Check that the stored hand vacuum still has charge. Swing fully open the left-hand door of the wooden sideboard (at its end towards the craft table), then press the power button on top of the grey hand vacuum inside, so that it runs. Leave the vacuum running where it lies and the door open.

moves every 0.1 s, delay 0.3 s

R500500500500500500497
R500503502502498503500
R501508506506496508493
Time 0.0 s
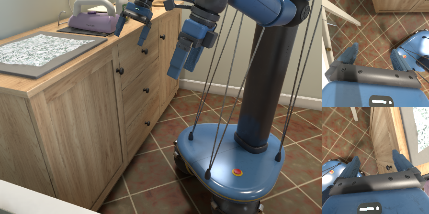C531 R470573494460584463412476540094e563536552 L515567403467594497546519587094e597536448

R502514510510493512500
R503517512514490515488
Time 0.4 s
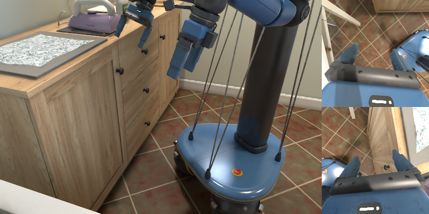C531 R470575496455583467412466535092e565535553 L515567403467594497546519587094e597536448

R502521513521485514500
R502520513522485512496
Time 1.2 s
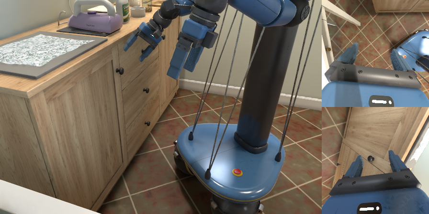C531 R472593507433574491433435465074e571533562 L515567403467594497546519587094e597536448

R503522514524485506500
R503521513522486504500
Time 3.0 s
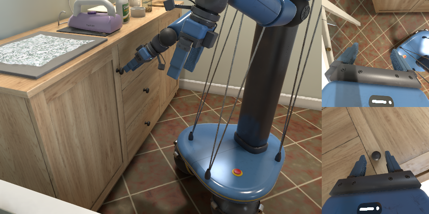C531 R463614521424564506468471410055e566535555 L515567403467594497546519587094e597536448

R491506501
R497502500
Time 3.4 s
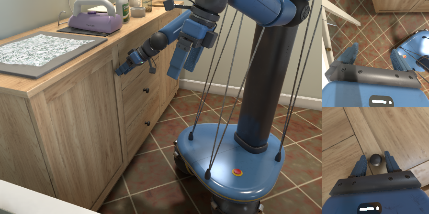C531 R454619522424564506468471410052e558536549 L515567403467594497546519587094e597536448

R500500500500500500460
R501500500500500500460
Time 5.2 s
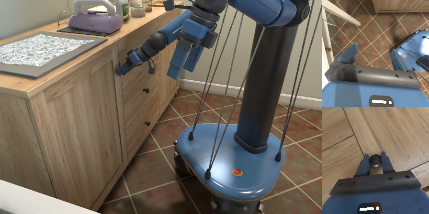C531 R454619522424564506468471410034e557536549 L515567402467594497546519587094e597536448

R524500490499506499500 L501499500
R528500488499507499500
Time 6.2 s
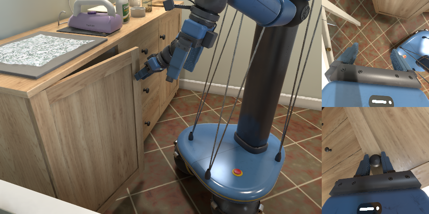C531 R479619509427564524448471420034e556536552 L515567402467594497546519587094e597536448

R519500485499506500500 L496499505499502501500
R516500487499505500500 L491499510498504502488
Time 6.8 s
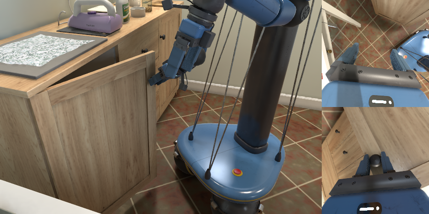C531 R494619496432564535436471429034e551536539 L513567404465594497548521585084e597536448

L478500524492514504500
L477500526492515503489
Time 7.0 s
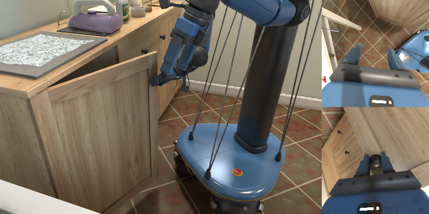C531 R496619495432564537434471430034e550536537 L510567408463593496552524582073e598536448

L476499527491515503500
R500499499500500500500 L476500528490515503488
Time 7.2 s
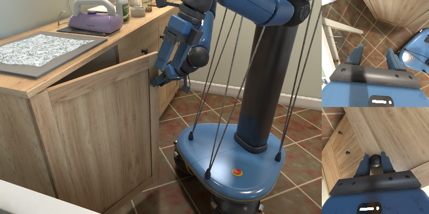C531 R497619494433564537434471431034e550536536 L505567413460592495559530575062e598536449

R504495496 L475500529490514503500
R509489493500498499500 L474500529490514503486
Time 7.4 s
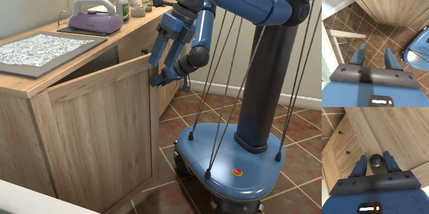C531 R497619494433564537434470431059e550536537 L500567419457590494566536566051e598536448

R514485494501495496500 L474501531490515502500
R516484497503492494500 L474502533490515501484
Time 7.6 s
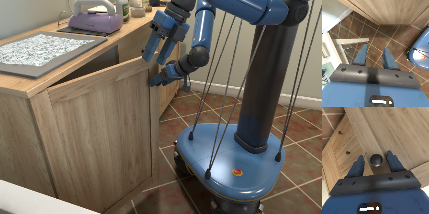C531 R497619494433564537434470431066e550536537 L496567424455589492571541558045e597536448

R514486500504489493500 L473502535490514500500
R511490504504487492500 L472503537489514499489
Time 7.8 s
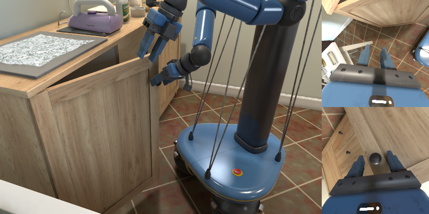C531 R499617493433565536435471430066e551536538 L489567432452587490576548544025e594536448

R509492508505486492500 L472505537489514498500
R508493509506485492500 L473507536489513497500
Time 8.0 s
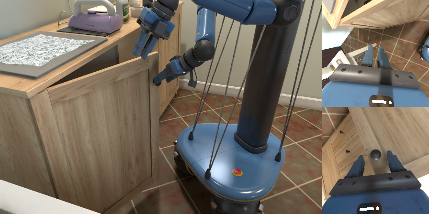C531 R502614492433566534437474427066e552536542 L485568437450586489579550534018e591536448

R507494510507485493500 L475508534489513496500
R506495512507485494500 L477510532489513495500
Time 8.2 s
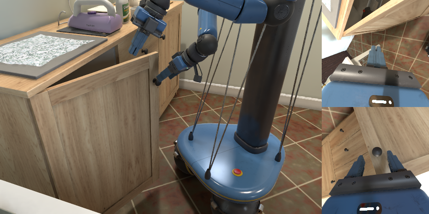C531 R505611493435570529444481419066e552536548 L477569447449585486583553517000e585535450

R506496513507485495500 L480511529489513494500
R505496514507485495500 L483512526489513493500
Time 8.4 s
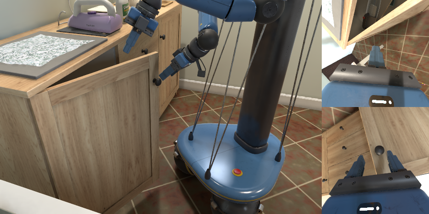C531 R507609495436573525453488413066e553536553 L471570455449585484585552504000e579534452

R504497515508485495500 L486514523490512493500
R504497517508485496500 L489515521490512493500
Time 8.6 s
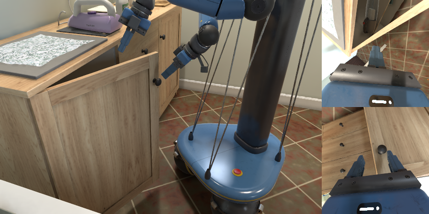C531 R509608497437575521463495407066e554536559 L466573462451585482587548491000e572532455

R503498518509485497500 L492516518490513493500
R500498520509485497500 L493517515491513493500
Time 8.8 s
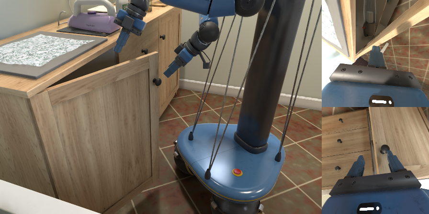C531 R510607500438576518474501403066e554535564 L463575468454586479588542479000e566530458

R497498523509485498500 L496518512492512493500
R493498526509486499500 L498519509493510494500
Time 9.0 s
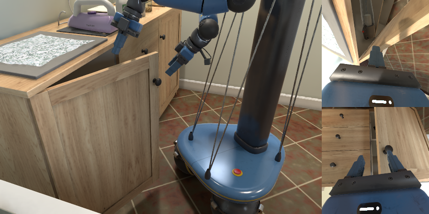C531 R511607504438577515486508401066e555533569 L460579473456587476588535467000e561528461

R485498530507490500500 L500520507495508496500
R479497532504494502500 L502520504496507497500
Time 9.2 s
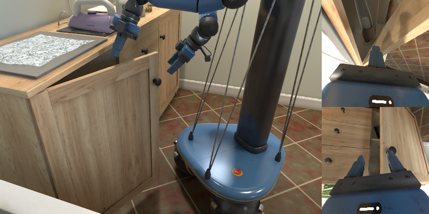C531 R511606508438578514498515401066e555532574 L458583477458587474586528456000e558525464

R479497527500499503500 L503518501498505498500
R483497518497503504500 L503513500500502499500
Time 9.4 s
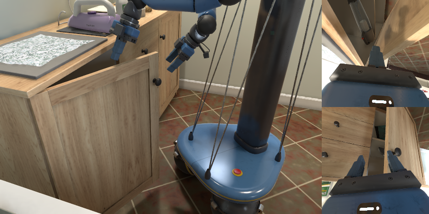C531 R510606514438577512509522403066e557530579 L458587479460587472583521448000e555523466

R490498509497503503500 L502507500
hold
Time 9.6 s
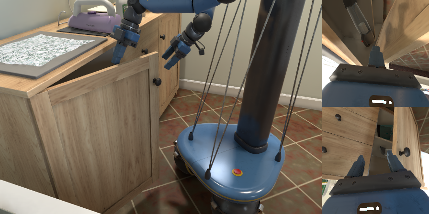C531 R505606521437576511513525404066e564528584 L458592480461587471580517443000e553522467

L500500500500500500500
R500500500
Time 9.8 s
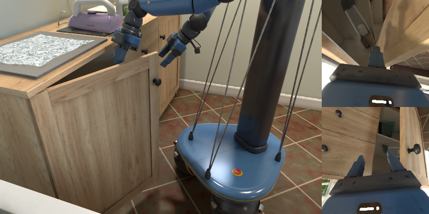C531 R501605525435575511511524403066e570526584 L459595480461588471580516442000e553522467

L500499500
hold
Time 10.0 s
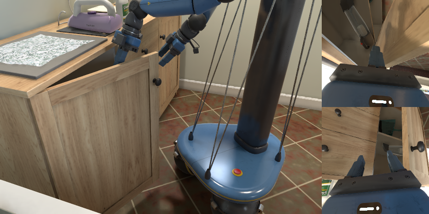C531 R500605526434575511510523403066e571526584 L459595480461588472580516442000e553522467

R500499500
Re501505501 Le501507499
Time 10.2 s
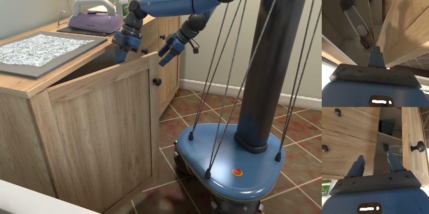C531 R500605526434575511510523403066e571526584 L459596480461588471580516442000e553522467

Re501508503 Le502511499
Re501509503 Le503512499
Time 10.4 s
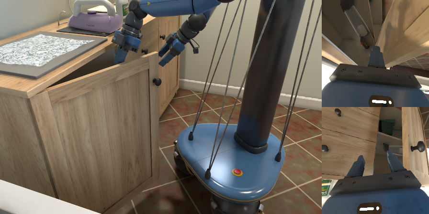C531 R500605526434574511510523403066e571526584 L459595480461588471580516442000e553522467

R500499500e501509503 L499498500e502512499
Re501511504 Le502514499
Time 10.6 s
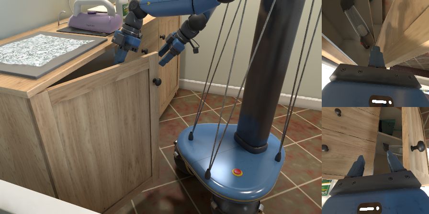C531 R500605526434575511510523403066e571527584 L459595480461588472580516442000e553523467

Re501512504 Le503516499
Re501513504 Le503518499
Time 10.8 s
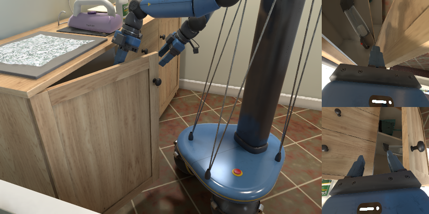C531 R500605526434575511510523403066e572529585 L459595480461588472580516442000e554526467

Re502514505 Le502519499
Re502516504 Le502520499
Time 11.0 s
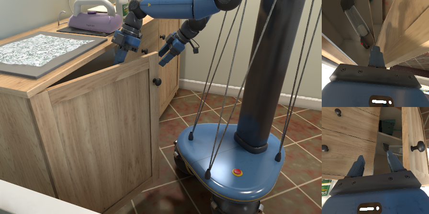C531 R500605526434575511510523403066e572531586 L459595480461588472580516442000e554529467

Re501517504 Le502521499
R500499500e501518504 Le501521500
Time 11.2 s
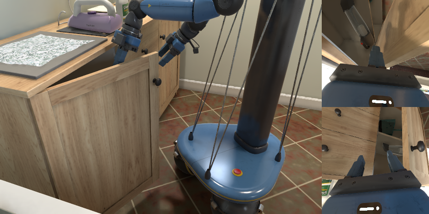C531 R500605526434574511510523403066e573534587 L459595480461588472580516442000e555533466

Re501518504 L500499500e500520500
Re501518503 Le499519500
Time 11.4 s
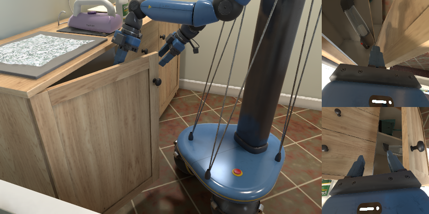C531 R500605526434575511510523403066e573537588 L459595480461588472580516442000e556537466

Re501518503 Le499519501
Re501519502 Le498519501
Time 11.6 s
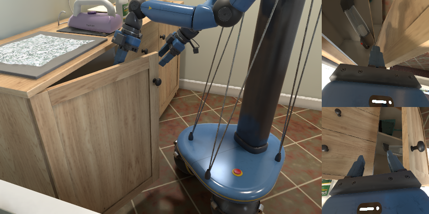C531 R500605526434575511510523403066e574541589 L459595480461588472579516442000e556542466

Re500519502 Le498519501
Re500519501 Le498519501
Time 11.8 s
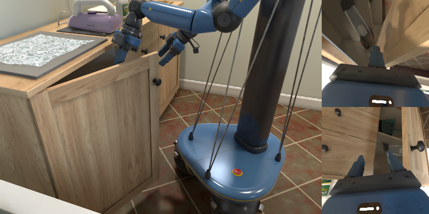C531 R500605526434575511510523403066e574545589 L459595480461588472580516442000e556546466

Re500520501 Le497518501
Re500520501 Le497518501
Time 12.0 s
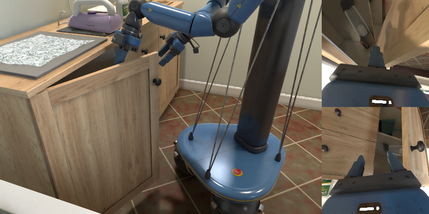C531 R500605526434575511510523403066e574549590 L459595480461588472579516442000e555551466

R500500500e499520500 Le496518502
Re499521500 Le496518502
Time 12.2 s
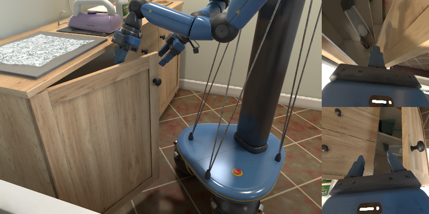C531 R500605526434575511510523403066e575553591 L459595480461588472579516442000e555555466

Re499522499 L500500500e495518502
Re499522498 L500500500e495518502
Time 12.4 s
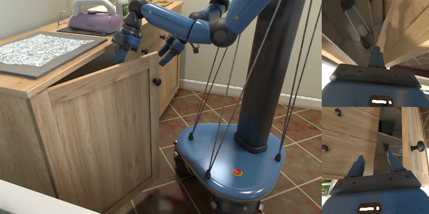C531 R500605526434575511510523403066e575557591 L459595480461588472579516442000e554559467

Re499522498 Le495516502
Re498518498 Le496513502
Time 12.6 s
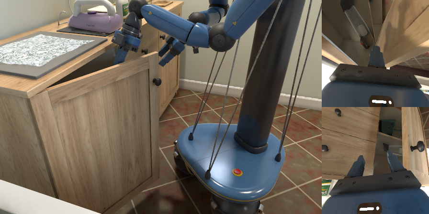C531 R500605526434574511510523403066e575562591 L459595480461588472579516442000e554563467

Re498515498 Le496510502
R500501500e499512498 Le497508501
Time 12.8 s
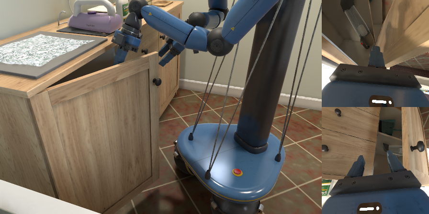C531 R500605526434575511510523403066e575567591 L459595480461588472579516442000e553567467

Re499510498 L500501500e497507501
Le498505501
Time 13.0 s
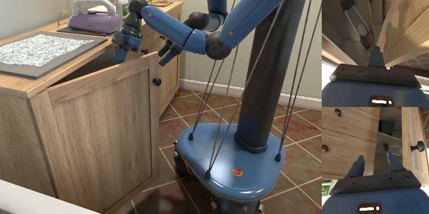C531 R500605526434575511510523403066e574571590 L459595480461588472580516442000e552570468

hold
hold
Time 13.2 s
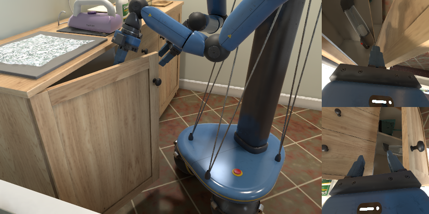C531 R500605526434574511510523403066e574574590 L459595480461588472579516442000e551572468

hold
hold
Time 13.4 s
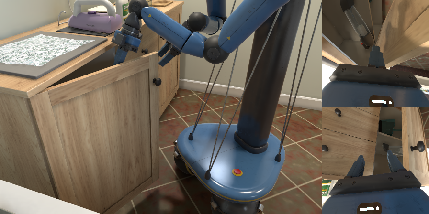C531 R500605526434574511510523403066e574575590 L459595480461588472580516442000e550573468

L505501496
L509501492
L511501489499500500500
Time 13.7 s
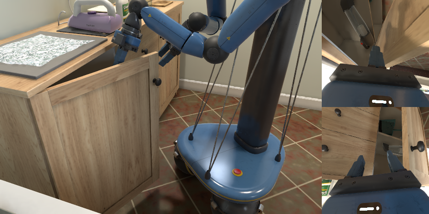C531 R500605526434574511510523403066e574575590 L459595480461588472580516442000e550573468

L512501488497501499500
L514502487496502499500
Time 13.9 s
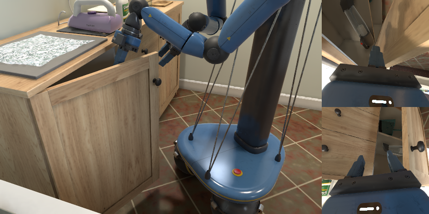C531 R500605526434574511510523403066e574575590 L460595479461588472580516442000e551574468

L515501485495502499500
L516501484494501499500
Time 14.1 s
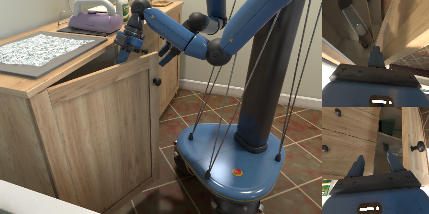C531 R500605526434574511510523403066e574575590 L461596477461588471579516442000e553576467

L516501484494501499500
L516501482494501498500
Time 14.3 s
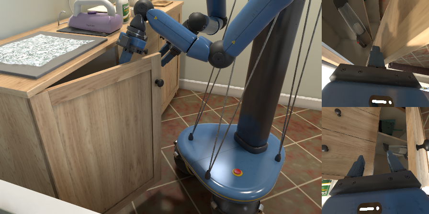C531 R500605526434574511510523403066e574575590 L465596474461587469579514440000e556577465

L517501480494501498500
L517502479494501498500
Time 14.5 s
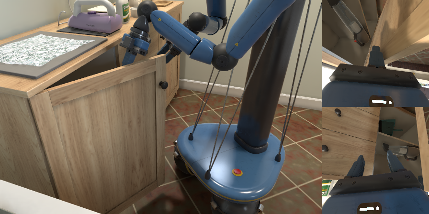C531 R500605526434574511510523403066e574575590 L468596470462586466578510438000e559579464

L518501477493501498500
L518501475493501497500
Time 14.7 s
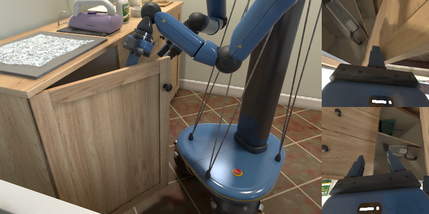C531 R500605526434574511510523403066e574575590 L472596466462585462578507437000e562581463

L518501473493501497500
L518500471493500497500
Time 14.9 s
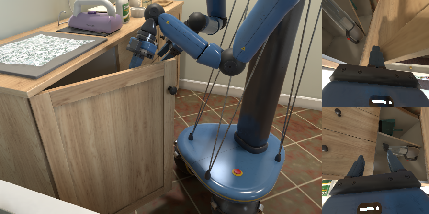C531 R500605526434574511510523403066e574575590 L475597462463583459577503436000e565582461

R499500499500500500494 L519500467492500496500
R494501495500500501500 L519500463492500496500
